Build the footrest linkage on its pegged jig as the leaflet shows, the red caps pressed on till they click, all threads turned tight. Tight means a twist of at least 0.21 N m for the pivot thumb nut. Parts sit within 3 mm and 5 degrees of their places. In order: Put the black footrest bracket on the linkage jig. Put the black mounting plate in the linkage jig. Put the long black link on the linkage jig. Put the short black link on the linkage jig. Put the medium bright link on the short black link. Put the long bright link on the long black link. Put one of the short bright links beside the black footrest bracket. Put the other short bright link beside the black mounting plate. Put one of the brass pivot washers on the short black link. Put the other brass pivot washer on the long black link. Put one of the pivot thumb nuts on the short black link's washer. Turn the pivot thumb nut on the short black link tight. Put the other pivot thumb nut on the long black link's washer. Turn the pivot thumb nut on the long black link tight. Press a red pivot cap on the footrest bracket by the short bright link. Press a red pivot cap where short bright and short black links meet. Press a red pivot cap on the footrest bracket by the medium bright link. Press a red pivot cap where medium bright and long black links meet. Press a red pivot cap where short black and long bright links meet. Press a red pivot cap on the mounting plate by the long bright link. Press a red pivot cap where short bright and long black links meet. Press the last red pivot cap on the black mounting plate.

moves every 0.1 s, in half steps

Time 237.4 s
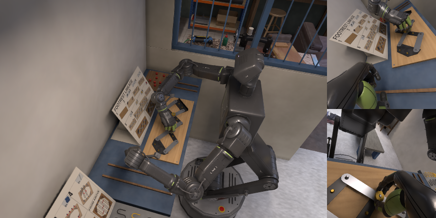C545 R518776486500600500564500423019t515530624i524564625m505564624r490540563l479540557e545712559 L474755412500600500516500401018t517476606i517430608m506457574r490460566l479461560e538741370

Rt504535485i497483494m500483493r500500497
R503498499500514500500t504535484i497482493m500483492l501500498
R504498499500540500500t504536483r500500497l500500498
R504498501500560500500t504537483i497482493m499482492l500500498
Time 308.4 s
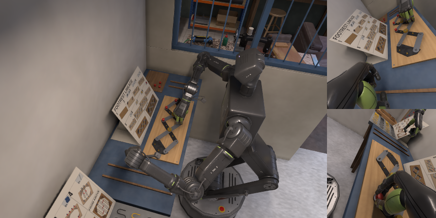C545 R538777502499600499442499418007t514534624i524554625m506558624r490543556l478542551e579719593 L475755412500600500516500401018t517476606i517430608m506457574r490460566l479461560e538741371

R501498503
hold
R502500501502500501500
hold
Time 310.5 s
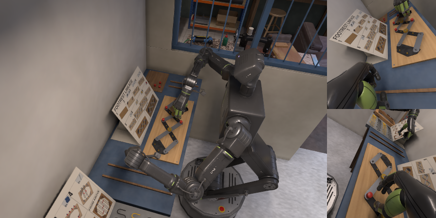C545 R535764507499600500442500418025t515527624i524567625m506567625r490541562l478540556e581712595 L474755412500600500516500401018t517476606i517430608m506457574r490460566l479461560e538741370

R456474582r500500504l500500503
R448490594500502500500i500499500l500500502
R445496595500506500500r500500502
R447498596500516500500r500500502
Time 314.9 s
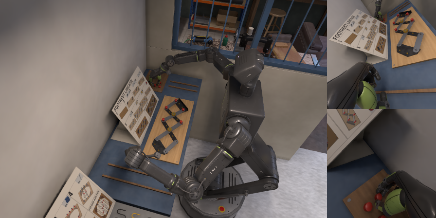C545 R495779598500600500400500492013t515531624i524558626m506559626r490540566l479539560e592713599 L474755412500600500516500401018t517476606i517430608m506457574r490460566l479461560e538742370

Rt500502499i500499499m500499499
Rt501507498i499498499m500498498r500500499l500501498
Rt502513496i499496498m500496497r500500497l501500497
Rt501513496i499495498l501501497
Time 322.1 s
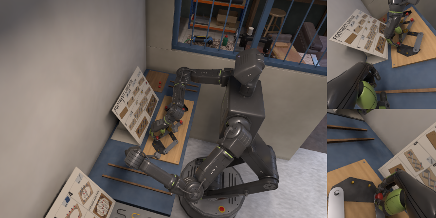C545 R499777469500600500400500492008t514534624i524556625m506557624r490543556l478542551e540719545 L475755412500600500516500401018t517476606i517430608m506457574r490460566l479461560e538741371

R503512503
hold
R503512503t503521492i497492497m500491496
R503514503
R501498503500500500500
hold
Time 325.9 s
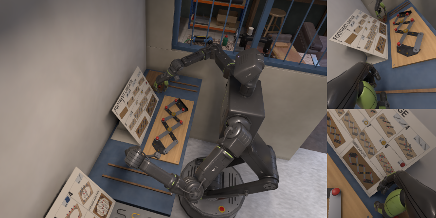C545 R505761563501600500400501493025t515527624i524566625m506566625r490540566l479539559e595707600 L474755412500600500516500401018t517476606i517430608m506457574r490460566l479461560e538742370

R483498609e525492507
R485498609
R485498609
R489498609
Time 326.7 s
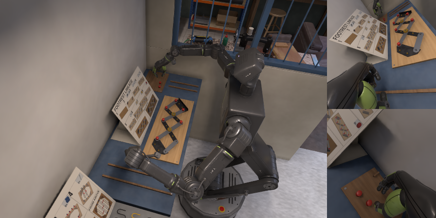C545 R504765606501600500400501493025t515527624i524566625m506566625r490540566l479539559e601708602 L474755412500600500516500401018t517476606i517430608m506457574r490460566l479461560e538741370

R522548521
R511542506
R503524497
hold
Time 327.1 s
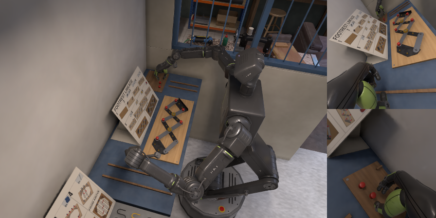C545 R506772607501600500400501493025t515527624i524566625m506566625r490540566l479539559e603710602 L474755412500600500516500401018t517476606i517430608m506457574r490460566l479461560e538741370

hold
hold
hold
R500498500
R497508497
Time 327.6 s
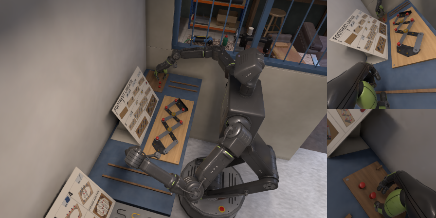C545 R506772608501600500400501493025t515527624i524566625m506566625r490540566l479539559e603710602 L475755412500600500516500401018t517476606i517430608m506457574r490460566l479461560e538741370

R493524489e488500498
R494532487
R496528492
R501518496
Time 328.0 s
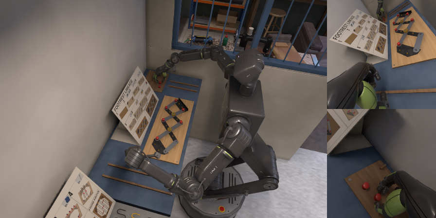C545 R505779606501600500400501493025t515527624i524566625m506566625r490540566l479539559e600711601 L474755412500600500516500401018t517476606i517430608m506457574r490460566l479461560e538742370

hold
R502500501
R502498501
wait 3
R501496496
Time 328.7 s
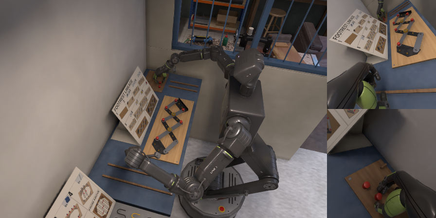C545 R505779606501600500400501493025t515527624i524566625m506566625r490540566l479539559e600711601 L474755412500600500516500401018t517476606i517430608m506457574r490460566l479461560e538742370

hold
hold
hold
Rt500503501i500495500m500495500
hold
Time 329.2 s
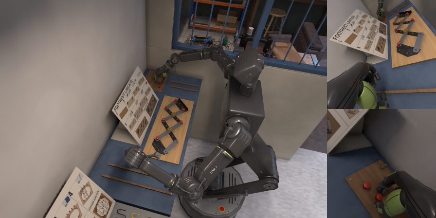C545 R505779605501600500400501493021t515528624i524564626m506564625r490540566l479539559e600711601 L474755412500600500516500401018t517476606i517430608m506457574r490460566l479461560e538742370

Rt500504500i500494500m500495500
Rt500506500i500494500m500495500
Ri500494500m500495500
Rt501500500i500494500m500498500
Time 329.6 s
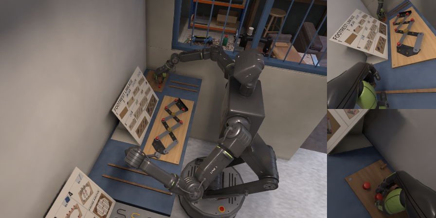C545 R505779605501600500400501493012t515531625i524558626m506559626r490540566l479539559e600711601 L475755412500600500516500401018t517476606i517430608m506457574r490460566l479461560e538742370

Rt500504499i499498499
Rt501510497i499497498m500497498r500500498l500500499
Rt501514496i499496498m500495498r500500497l501500497
Rt501511497i499496499m500496498
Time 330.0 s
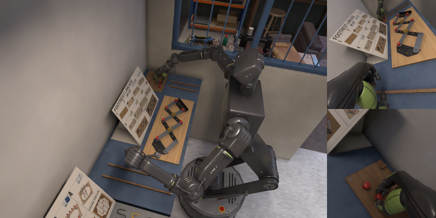C545 R505779605501600500400501493011t515533624i524558626m506559625r490540564l479539557e600711601 L474755412500600500516500401018t517476606i517430608m506457574r490460566l479461560e538742370

R501492498t501509497i499495498r500500497l501501497
R501480498m500495498r500500497
R501458498t501509497l500500498
R499432497r500500497l500500498
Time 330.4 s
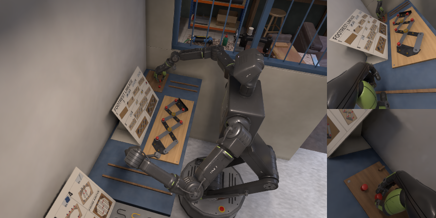C545 R505774605501600500400501493011t515533624i524557625m506559625r490540561l479540555e601710602 L474755412500600500516500401018t517476606i517430608m506457574r490460566l479461560e538742370

R492422480t501510498l500500498
R480430455t501511497r500501497l500501498
R479454427l500501498
R493478404
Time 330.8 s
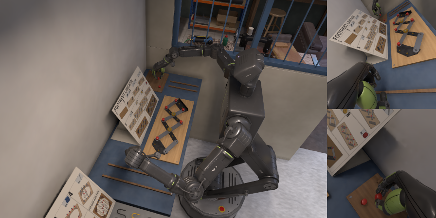C545 R501761594501600500400501493010t515533624i524558625m506559625r490541557l479541552e599707601 L474755412500600500516500401018t517476606i517430608m506457574r490460566l479461560e538742370

R510492393t501512496i499494498m499494497r499501499l500501499
R521498393t501513496l500501499e500494500
R525498392i498494498r500501499e494490500
R525498392r500501499
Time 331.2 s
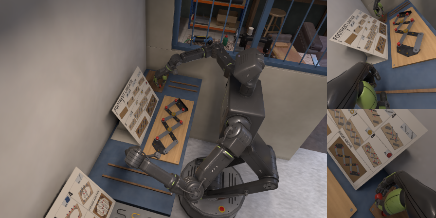C545 R505761571500600500400500493010t515534624i524558625m505559625r490542556l478542551e599706601 L475755412500600500516500401018t517476606i517430608m506457574r490460566l479461560e538741370

R525498392
R525498392
R525498392
R527498393
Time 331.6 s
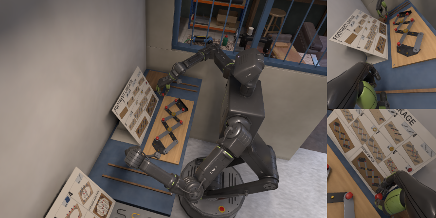C545 R509761548500600500400500493010t515533624i524558625m505559625r490542556l478542551e593706600 L474755412500600500516500401018t517476606i517430608m506457574r490460566l479461560e538741370

R527498393
R527498393e433502472
R526498395e427500466
R524498394e420500457
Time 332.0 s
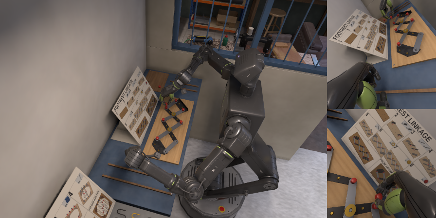C545 R514761525500600500400500493010t515533624i524558625m505559625r490542556l478542551e579707594 L474755412500600500516500401018t517476606i517430608m506457574r490460566l479461560e538741370

R527498393
R527498393
R527498393
R526498395
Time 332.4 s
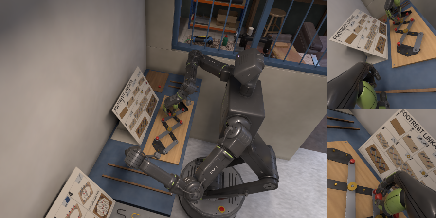C545 R519761501501600500400501493010t515533624i524558625m505559625r490542556l478542551e561709581 L474755412500600500516500401018t517476606i517430608m506457574r490460566l479461560e538741370

R528498395t500512497i499493498r500501500e422506409
R526498395e427502400
R526498397e436504393
R528500395e445508390
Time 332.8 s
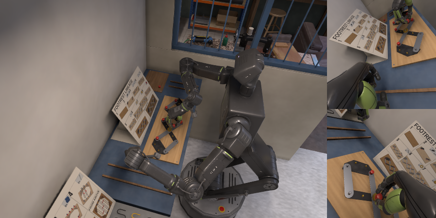C545 R524761478501600500400501493010t515533625i524557625m505559625r490543556l478542551e545710560 L474755412500600500516500401018t517476606i517430608m506457574r490460566l479461560e538742370

R524510407
R520530426
R514544454
R509544480
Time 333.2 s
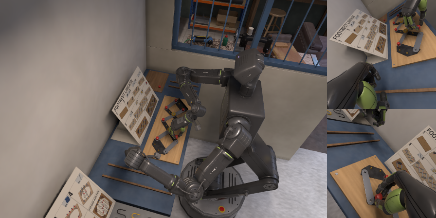C545 R528768464501600500400501493010t515533625i524557625m505559625r490543556l478542551e539715542 L474755412500600500516500401018t517476606i517430608m506457574r490460566l479461560e538741370

R505532498
R502514501
hold
R502498501
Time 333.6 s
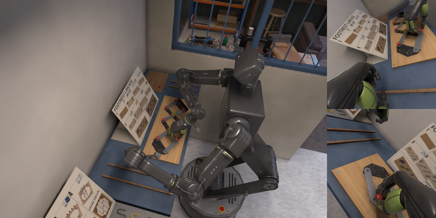C545 R528771464501600500400501493010t514533625i524557625m505559625r490543556l478542551e539718541 L474755412500600500516500401018t517476606i517430608m506457574r490460566l479461560e538741371

hold
hold
hold
R502498505
hold
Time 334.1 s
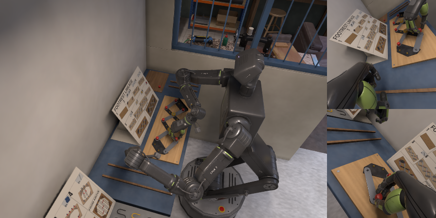C545 R528771464501600500400501493010t514533625i524557625m505559625r490543556l478542551e539718541 L474755412500600500516500401018t517476606i517430608m506457574r490460566l479461560e538741370

hold
hold
R502500501
R502504501
R504506501499500502500
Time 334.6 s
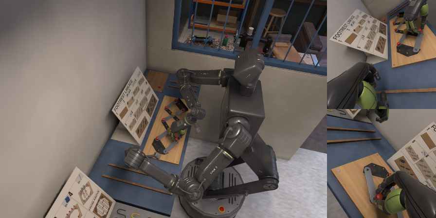C545 R528772464501600500400501493010t514533625i524557625m505559625r490543556l478542551e539719542 L474755412500600500516500401018t517476606i517430608m506457574r490460566l479461560e538741370

R504504499
R503504499
R502506501
R501506503
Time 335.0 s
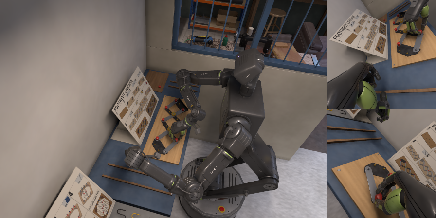C545 R528774464500600500400500493010t514533625i524557625m505559625r490543556l478542551e539720541 L474755412500600500516500401018t517476606i517430608m506457574r490460566l479461560e538741370

R501506503
R502506501
R502506501
R502504501
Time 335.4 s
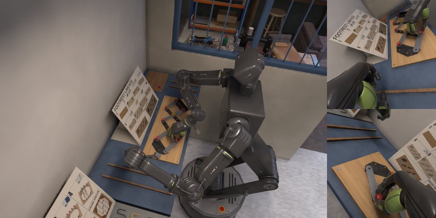C545 R528775464500600500400500493010t514533625i524557625m505559625r490543556l478542551e539721541 L474755412500600500516500401018t517476606i517430608m506457574r490460566l479461560e538741370

hold
hold
hold
Rt501519493i498491497m500492497
R502500501t502522491i498490496m500491496
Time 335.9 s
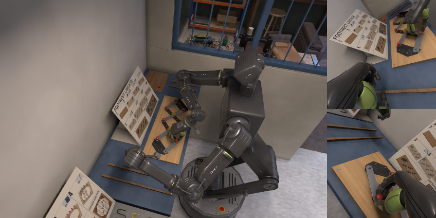C545 R528776464500600500400500493009t514534624i524557625m505559625r490543556l478542551e539721541 L474755412500600500516500401018t517476606i517430608m506457574r490460566l479461560e538741370

Rt502524491i498488496m500489496
R501502503t502523491m500489495
R501502503
R502504501
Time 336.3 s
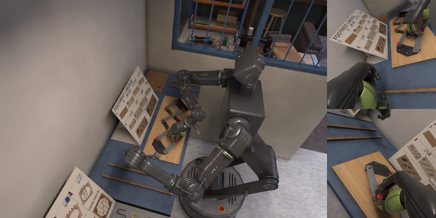C545 R528776464500600500400500493008t514534624i525556625m506559625r490543556l478542551e540721541 L475755412500600500516500401018t517476606i517430608m506457574r490460566l479461560e538741370

R502506501e498494493
R501506503e499496496
R501506503
R501508503
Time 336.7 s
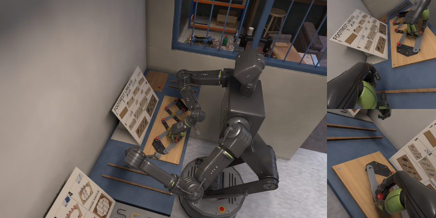C545 R528776464500600499400500493007t514534624i524555625m506558625r490543556l478542551e539720541 L475755412500600500516500401018t517476606i517430608m506457574r490460566l479461560e538741371

R501510503
R503510503
R501510503
R501512503t504523491i497491496
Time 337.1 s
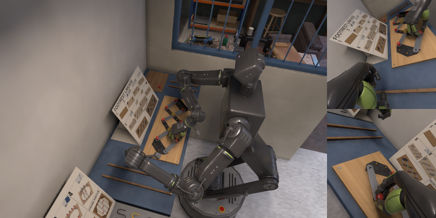C545 R528777464499600499400499493007t513534624i524554625m506558624r490543556l478542551e540721541 L475755412500600500516500401018t517476606i517430608m506457574r490460566l479461560e538741371

R502498501500500500500
hold
hold
R501500503
hold
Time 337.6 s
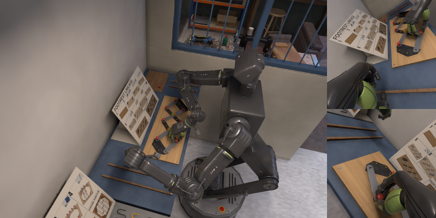C545 R528777464499600499400499492008t514534624i524555625m506558625r490543556l478542551e540721541 L474755412500600500516500401018t517476606i517430608m506457574r490460566l479461560e538741371

hold
R501494503
R501490503
R501488503502500501500
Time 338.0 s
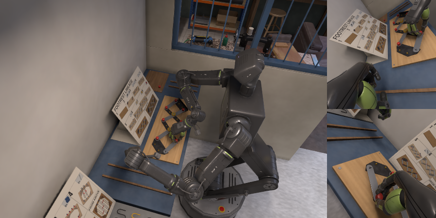C545 R528776464500600500400500492008t514534624i524555625m506558625r490543556l478542551e539721541 L474755412500600500516500401018t517476606i517430608m506457574r490460566l479461560e538741371

hold
hold
R499492502
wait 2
R501496503t503518494i498492497m500491496
Rt501506498i499497499m500497499
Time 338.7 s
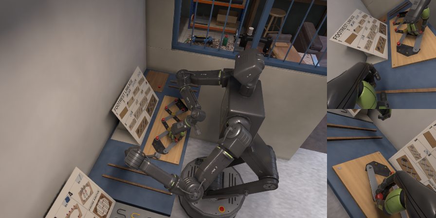C545 R528776464500600500400500492009t514534624i524556625m506559625r490543556l478542551e539720541 L474755412500600500516500401018t517476606i517430608m506457574r490460566l479461560e538741370

Rt500499500i500501500m500501500
R502492501t500497500i500503500m500503500
R502480501t500496500i500505500m500505500
R501466503t500494500i500510500m500507500r500498503l501498502
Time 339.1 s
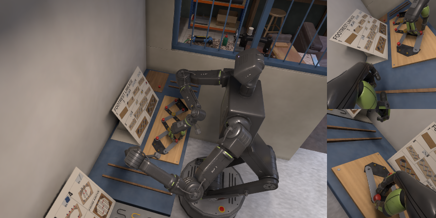C545 R528773464499600500400499493017t514530624i524560626m506563626r490543556l478542551e539719541 L474755412500600500516500401018t517476606i517430608m506457574r490460566l479461560e538741370

R497442508t501496500i500508500m500505500r500497504l500499503
R488426517t501499500i500504500r500498506l501498506
R460444537l500499503e507462541
R431476556l501498503e517470567
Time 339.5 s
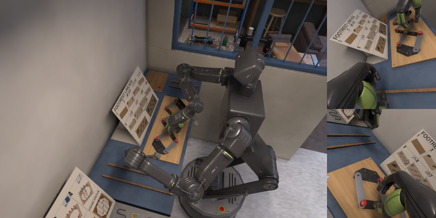C545 R521761470499600500400499492024t515527624i524566626m506567625r490540562l479540556e539712546 L474755412500600500516500401018t517476606i517430608m506457574r490460566l479461560e538741370

R419494569r500500502l500499503
R423498575r500500502
R442496588498500499500r500500502
R464498602r500500502
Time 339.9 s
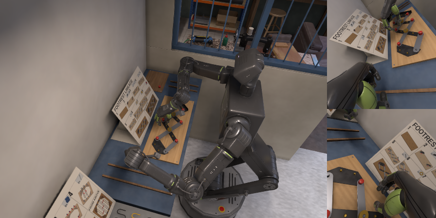C545 R507761487500600500400500492024t515527624i524566626m506567625r490540565l478539559e546710562 L474755412500600500516500401018t517476606i517430608m506457574r490460566l479461560e538741370

R481500608e557492586
R489498611
R491498611l500500501
R495500611
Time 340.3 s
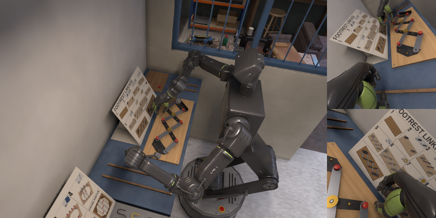C545 R504761511500600500400500492024t515527624i524566626m506567625r490540566l478539559e560709580 L474755412500600500516500401018t517476606i517430608m506457574r490460566l479461560e538741370

R497498611
R499498612e578490557
R499498612e578486551
R501498613
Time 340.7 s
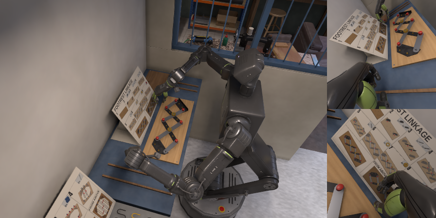C545 R504761535500600500400500492024t515527624i524566626m506567625r490540566l478539560e577707593 L474755412500600500516500401018t517476606i517430608m506457574r490460566l479461560e538742370

R501498613
R501498611
R501498611
R503500611
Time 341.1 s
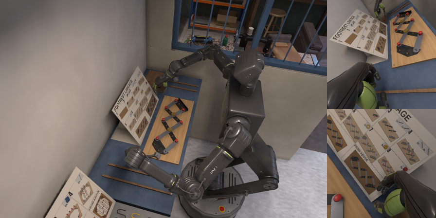C545 R504761559500600500400500492024t515527624i524566626m506567625r490540566l478539560e592707600 L474755412500600500516500401018t517476606i517430608m506457574r490460566l479461560e538742370

R503500611
R501498611e539494509
R501498611e532492507
R500502608e524498504
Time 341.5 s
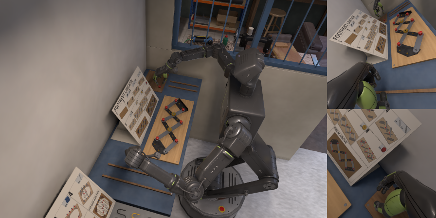C545 R504761583500600500400500492024t515527624i524566626m506567625r490540566l478539560e601706602 L475755412500600500516500401018t517476606i517430608m506457574r490460566l479461560e538741370

R502522590e512506502
R502538566
R502544537
R502540513
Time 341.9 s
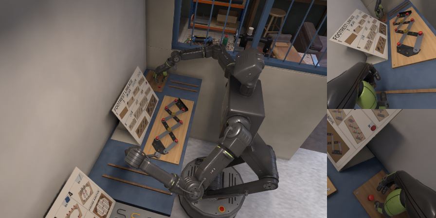C545 R505770595500600500400500492024t515527624i524566626m506567625r490540566l478539560e602708602 L474755412500600500516500401018t517476606i517430608m506457574r490460566l479461560e538741370

R502524501
hold
hold
hold
hold
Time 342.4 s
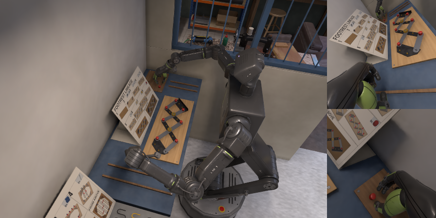C545 R504772595500600500400500492024t515527624i524566626m506567625r490540566l478539560e602709602 L474755412500600500516500401018t517476606i517430608m506457574r490460566l479461560e538741370

hold
R501498498
hold
R501498496
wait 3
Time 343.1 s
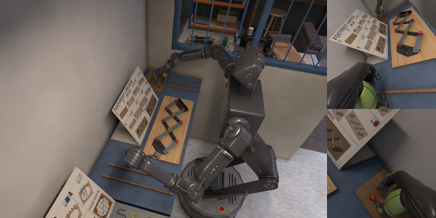C545 R504772595500600500400500492024t515527624i524566626m506567625r490540566l478539560e602709602 L474755412500600500516500401018t517476606i517430608m506457574r490460566l479461560e538741370

R499516496
R496534492
R498536493
R499524496
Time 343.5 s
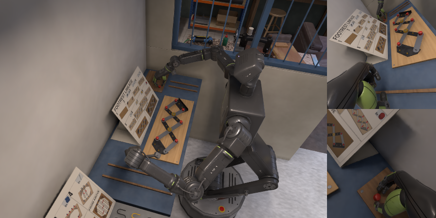C545 R504778594500600500400500492024t515527624i524566626m506567625r490540566l478539560e600711601 L474755412500600500516500401018t517476606i517430608m506457574r490460566l479461560e538741370

R503512499
hold
hold
hold
Rt500505500i500494500m500495500
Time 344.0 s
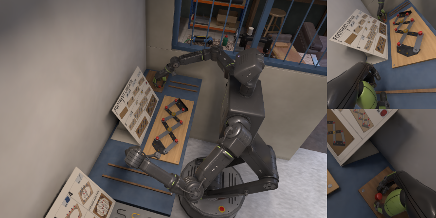C545 R504779594500600500400500492024t515528624i524566626m506566625r490540566l478539560e600711601 L475755412500600500516500401018t517476606i517430608m506457574r490460566l479461560e538741370

hold
Rt500505500i499494500m500495500
Rt500504500i499494500m500494500
Rt500504500i500494500
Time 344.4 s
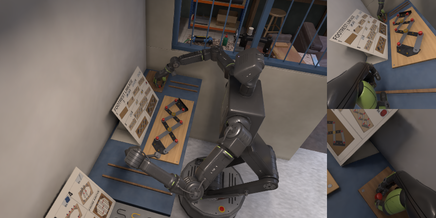C545 R504779594500600500400500492013t515532625i524559626m506560626r490540566l478539560e600711601 L475755412500600500516500401018t517476606i517430608m506457574r490460566l479461560e538741370

Rt500499500i500499500
Rt501506498i499497498m500498498l501500499
Rt501512496i499495497m500497497r500500497l501501498
Rt502516495i499493497m500496497l501500497
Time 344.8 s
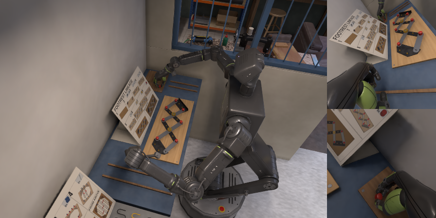C545 R504779594500600500400500492011t515533624i524558625m506559625r490540564l479539558e600711601 L474755412500600500516500401018t517476606i517430608m506457574r490460566l479461560e538741370

Rt501514496m500495498r500500497l501500497
R501490498r500500497l501500497
R501478498t501512496r500500497
R502458494r500500497l500500498
